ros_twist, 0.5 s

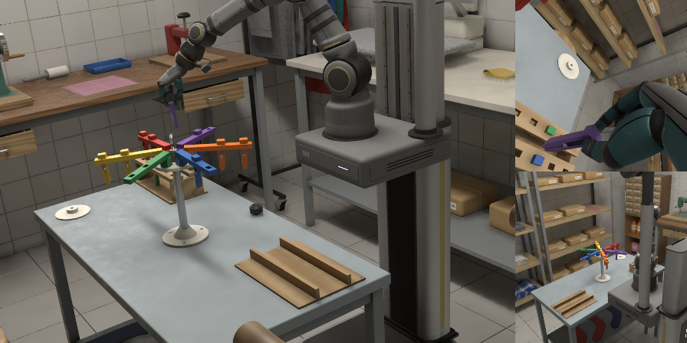R 382 -399 268, -8 -24 -97, 95 -30 0, 3, tips 13 30 104, 13 54 105, 5 37 53. Base. Camera 1199 1418 775, -48 -81 -35, -84 54 -9

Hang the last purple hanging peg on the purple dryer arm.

twist: {linear: {x: 0.001, y: 0.224, z: 0.096}, angular: {x: 0.03, y: -0.01, z: -0.72}}
gripper: {position: 0.000}
thumb: {thumb_x: 0.000, thumb_y: 0.000, thumb_z: 0.000}
index: {index_x: 0.000, index_y: 0.000, index_z: 0.000}
middle: {middle_x: 0.000, middle_y: 0.000, middle_z: 0.000}
cmd_vel: {linear: {x: 0.000, y: 0.000}, angular: {z: 0.000}}
